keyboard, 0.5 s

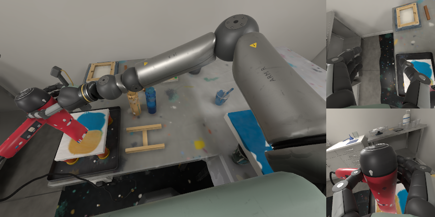R -387 312 269, -97 21 -12, -9 15 98, 71, tips 0 -46 145, 23 42 147, 0 43 147, -23 43 146. L -576 180 373, -33 76 56, 94 33 9, 89, tips 0 54 145, 23 -52 147, 0 -52 147, -23 -53 147. Base. Camera 647, 0 78 63, 100 0 0

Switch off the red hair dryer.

R> d24 r48 w20 k2 e3 l4 x15 L> d28 f6 w1
